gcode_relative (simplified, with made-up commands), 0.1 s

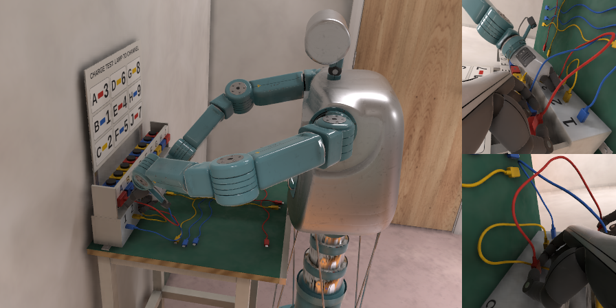R 608 110 52, 64 2 -77, -6 100 -2, 3, tips 21 34 107, 18 59 108, 7 46 63. L 592 219 144, 58 -2 -82, 3 100 0, 14, tips 12 -25 108, 18 -64 108, 7 -43 74. Base. Camera 154 1277 847, 13 -89 -43, -98 -17 5

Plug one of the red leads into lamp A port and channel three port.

T1 G91 G1 X0.0 Y0.0 Z0.0 A0.0 B0.0 C0.0 S0.0
T2 G91 G1 X0.0 Y0.0 Z0.0 A0.0 B0.0 C0.0 S9.7
